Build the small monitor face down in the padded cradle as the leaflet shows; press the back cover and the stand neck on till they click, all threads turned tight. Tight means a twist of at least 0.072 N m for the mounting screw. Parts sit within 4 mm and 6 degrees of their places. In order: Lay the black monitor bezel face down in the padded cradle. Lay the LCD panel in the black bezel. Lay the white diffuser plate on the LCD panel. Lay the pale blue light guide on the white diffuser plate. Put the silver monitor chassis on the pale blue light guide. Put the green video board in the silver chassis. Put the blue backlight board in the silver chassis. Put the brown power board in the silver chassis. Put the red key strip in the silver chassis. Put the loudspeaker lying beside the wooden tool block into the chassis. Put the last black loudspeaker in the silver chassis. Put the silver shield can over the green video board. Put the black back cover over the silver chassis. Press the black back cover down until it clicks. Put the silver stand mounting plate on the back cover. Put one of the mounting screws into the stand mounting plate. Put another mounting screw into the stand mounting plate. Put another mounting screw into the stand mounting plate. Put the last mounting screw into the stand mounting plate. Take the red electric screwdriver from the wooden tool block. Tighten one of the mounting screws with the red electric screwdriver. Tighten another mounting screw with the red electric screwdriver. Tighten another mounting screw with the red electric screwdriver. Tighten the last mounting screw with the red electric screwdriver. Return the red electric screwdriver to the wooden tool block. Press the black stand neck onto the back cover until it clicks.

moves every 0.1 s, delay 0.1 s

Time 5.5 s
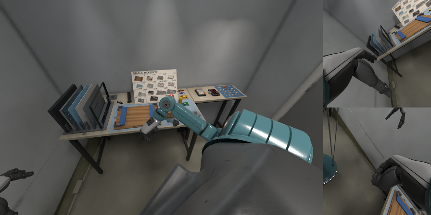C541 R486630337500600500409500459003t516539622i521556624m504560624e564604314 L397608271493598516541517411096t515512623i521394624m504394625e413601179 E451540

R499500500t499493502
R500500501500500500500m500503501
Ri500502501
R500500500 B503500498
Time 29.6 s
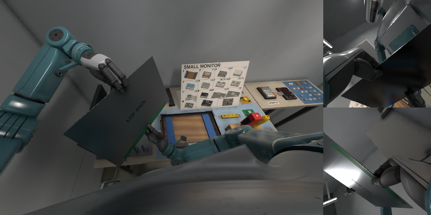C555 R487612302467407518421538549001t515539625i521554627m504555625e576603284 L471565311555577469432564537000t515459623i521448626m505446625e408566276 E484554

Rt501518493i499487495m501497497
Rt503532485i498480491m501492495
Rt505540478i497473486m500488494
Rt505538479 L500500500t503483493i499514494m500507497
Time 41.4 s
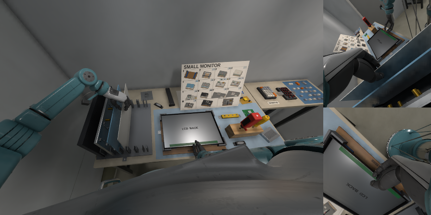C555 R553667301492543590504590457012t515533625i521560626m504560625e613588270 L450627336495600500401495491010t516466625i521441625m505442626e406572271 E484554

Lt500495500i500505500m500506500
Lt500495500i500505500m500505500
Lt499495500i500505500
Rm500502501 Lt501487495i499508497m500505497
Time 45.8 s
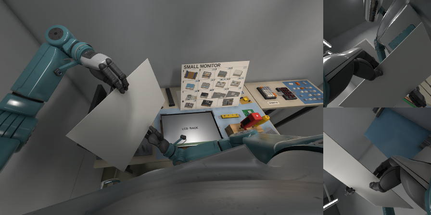C555 R488612301467408521415538536024t515527625i521566626m504567625e580604281 L471565311554578470431562538000t516458624i521448625m504449625e408566276 E484554

Rt501504500i500496500m500497500
Rt501507500i500494500m500495500 Lt503467482
Ri500494500
Rt500505500i500494500m500495500
Rt500505500i500494500m500495500
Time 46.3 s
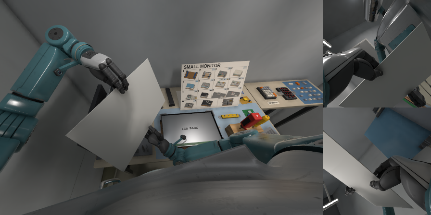C555 R488612301467408521415538536014t515532625i521561626m504563625e580604281 L471565311554578470431562538000t516459624i521448625m504449625e408566276 E484554

Rt500505500i500494500m500495500
Rt500505500i500493500m500495500
Rt500505500i500494500m500495500
Rt500505500m500495500
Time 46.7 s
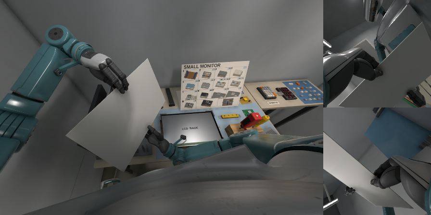C555 R488612301467408521415538536003t516538625i521555626m504557625e580604281 L471565311554578470431562538000t516459624i521448625m504449625e408566276 E484554

Rt500500499m500495500
Rt501516494i499488496m500497498
Rt503530486i498480491m500493495
Rt505540478i497474486m501491493
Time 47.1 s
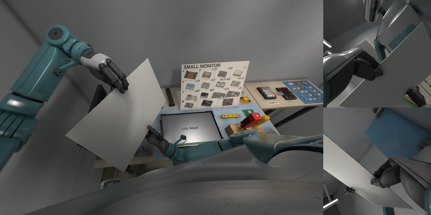C555 R488612301467408521415538536000t515538625i521551626m504552625e580604281 L471565311554578470431562538000t516458624i521448625m504449625e408566276 E484554

Lt501474488i499517492m501511494
Ri497473486m501490495 Lt500491497i500506498m500504498
Rt505537479 Lt500501500i501500500m500499500
Lt501501500i502499500
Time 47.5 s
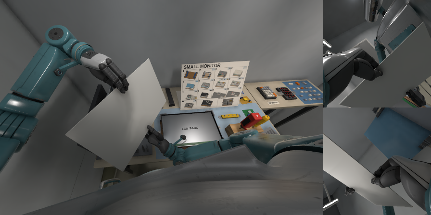C555 R488612301467408521415539536000t515541624i521551626m505552624e580604281 L471565311554578470432562538000t515459624i519447625m504448626e408566276 E484554

Lt501502499i500498499m500499499
Li500498499m500498499
Lt500505500i500494500m500493499
Lt500511501i500491501m500488500
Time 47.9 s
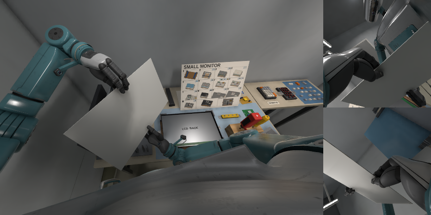C555 R488612301467408521415539536000t515541624i521550626m505553625e580604281 L471565311555578470432562538001t516462623i521445625m504446625e408566276 E484554

Lt499509501m500491500
hold
Lt500501500i500498500
hold
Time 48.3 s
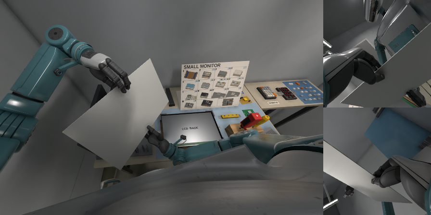C555 R488612301467408521415539536000t515541624i521550626m505553625e580604281 L471565311555578470432562538020t515471624i521436626m504435625e408565276 E484554

hold
L498496501
R501500500 L496490502
R506503499498503499500 L493482505
R514508498495508498500 L489482507501499502500
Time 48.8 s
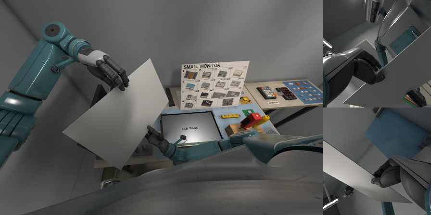C555 R488612301467408521415539536000t515541624i521550626m505553625e580604281 L469562312555578470432562538020t515471624i521436625m504435625e408564276 E484554

R526515496489516496500 L484503511502494507500
R537521495485523494500t507538479 L479530514503488513500
R544524493482527491500e525502463 L475547516503485517500
R548526493480528489500e525499464 L474552517504485518500
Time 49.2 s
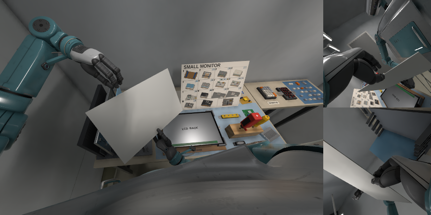C555 R500620300469416545430552548000t515541624i521550626m505553625e587605271 L462568317547585478420552531020t515471624i521436625m504435625e405561276 E484554

R550527494479527487500 L475554518504485518500e484504487
R551528494478525485500 L475554518504484519500
R552528494476522483500 L475553518505484519500
R553527494475520483500 L475554518505484519500
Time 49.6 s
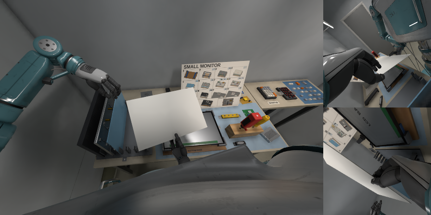C555 R522632299477442578463579548000t515540625i521550626m505553625e597604257 L450591325526596491405527513020t515471624i521436625m504435625e398563270 E484554

R553527495475518482500 L476554518504484518500
R553528496475515482500e522483496 L478550517504486517500
R548527497477512485500 L486537511503491511500
R540525499480509488500 L494522505502496505500
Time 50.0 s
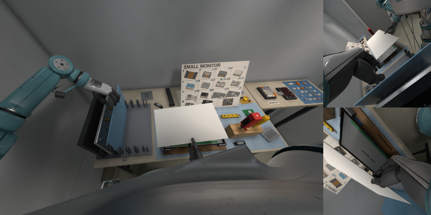C555 R544645297487480597495598520000t515540625i521550626m505552625e608597251 L440612333503600499400502493020t515471624i521436625m504435625e397567267 E484554

R524520499488506492500 L499510501501498502500
R509514500
R501507501 L500500500500500500500
hold
